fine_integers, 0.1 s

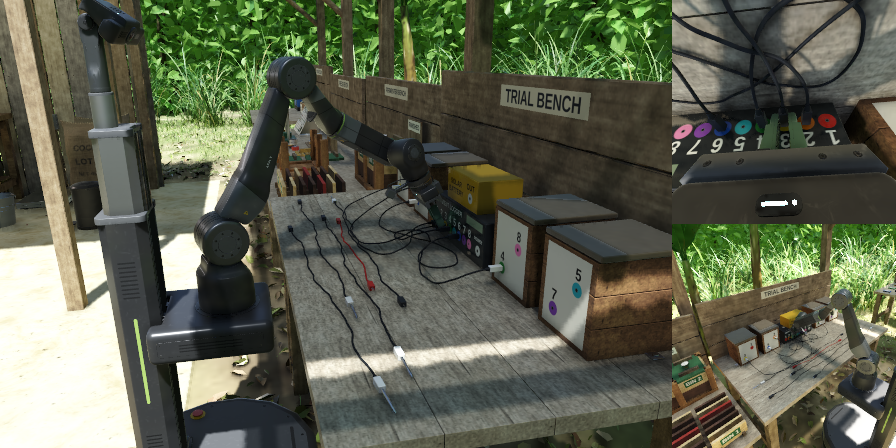R 663 83 52, 43 0 -90, -1 100 0, 12. Base. Camera 153 -1291 512, 15 94 -30, 99 -16 -3
66266,8314,5231,-118,26931,25,1181,0,0,0

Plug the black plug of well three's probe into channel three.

66032,8325,5280,-132,26994,26,2281,-29,0,2
